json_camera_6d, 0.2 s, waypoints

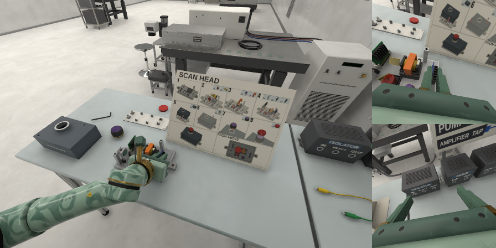R 590 77 417, 31 -1 95, 92 27 -29, 110. L -85 114 553, 26 -12 96, 95 22 -23, 11. Base. Camera 532, 0 -72 -69
{"right": {"position": [0.590, 0.077, 0.417], "rotation": [0.257, -0.961, -0.098, 0.915, 0.275, -0.294], "gripper": 0.110}, "left": {"position": [-0.085, 0.114, 0.553], "rotation": [0.181, -0.969, -0.171, 0.948, 0.218, -0.233], "gripper": 0.011}, "base": [0.000, 0.000, 0.000]}

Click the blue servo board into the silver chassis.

{"right": {"position": [0.590, 0.077, 0.417], "rotation": [0.257, -0.961, -0.098, 0.915, 0.275, -0.294], "gripper": 0.110}, "left": {"position": [-0.085, 0.115, 0.554], "rotation": [0.181, -0.968, -0.172, 0.948, 0.218, -0.232], "gripper": 0.000}, "base": [0.000, 0.000, 0.000]}
